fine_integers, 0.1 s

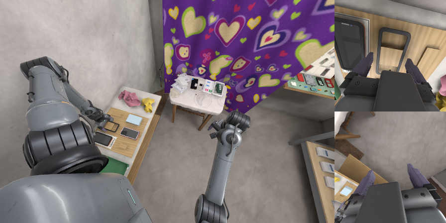R 535 19 286, 0 0 -100, 0 -100 0, 94. L 21 618 42, 0 0 -100, 83 56 0, 92. Base. Camera 200 51 911, 29 37 -88, 79 -61 0
53510,1895,28562,-31415,-2,3,9400,2140,61829,4153,-14723,-27744,49,9243,0,0,0

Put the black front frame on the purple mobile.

53515,1903,28556,-31416,-2,0,9400,2063,61888,3153,-14717,-27725,27,9243,-14,-13,4
